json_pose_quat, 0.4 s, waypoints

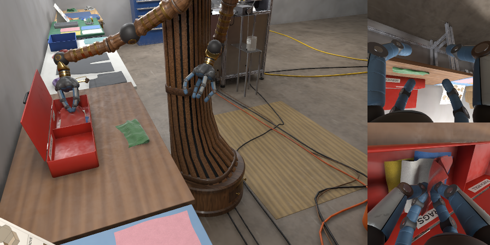R -527 -628 924, 42 -38 -83, -5 -92 40, 5, tips 0 -12 180, 12 4 181, 1 13 182, -12 -3 180. L 55 -262 959, -13 -58 -81, 81 41 -42, 99, tips 0 60 179, 59 0 179, 0 -59 179, -60 0 179. Base. Camera 654 -1505 1599, -42 75 -51, 88 47 -3
{"right": {"position": [-0.527, -0.628, 0.924], "rotation": [0.202, 0.955, 0.021, 0.215], "gripper": 0.005, "thumb": [0.000, -0.012, 0.180], "index": [0.012, 0.004, 0.181], "middle": [0.001, 0.013, 0.182], "ring": [-0.012, -0.003, 0.180]}, "left": {"position": [0.055, -0.262, 0.959], "rotation": [0.087, 0.456, 0.834, -0.298], "gripper": 0.099, "thumb": [0.000, 0.060, 0.179], "index": [0.059, 0.000, 0.179], "middle": [0.000, -0.059, 0.179], "ring": [-0.060, 0.000, 0.179]}, "base": [0.000, 0.000, 0.000]}

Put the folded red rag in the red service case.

{"right": {"position": [-0.530, -0.625, 0.924], "rotation": [0.158, 0.972, 0.022, 0.170], "gripper": 0.012, "thumb": [0.000, -0.015, 0.178], "index": [0.016, -0.002, 0.179], "middle": [0.000, 0.015, 0.178], "ring": [-0.017, 0.000, 0.179]}, "left": {"gripper": 0.100, "index": [0.060, 0.000, 0.179], "middle": [0.000, -0.060, 0.179]}}
